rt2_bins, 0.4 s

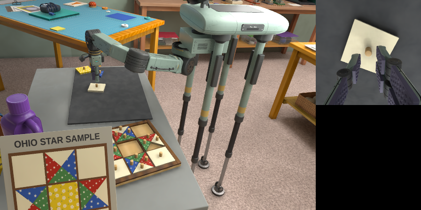R 691 -128 78, 0 0 -100, 17 -99 0, 24. Base. Camera 716 1226 750, -24 -81 -53, -97 24 7

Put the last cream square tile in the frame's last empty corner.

0 128 129 108 127 127 128 204 128 128 128
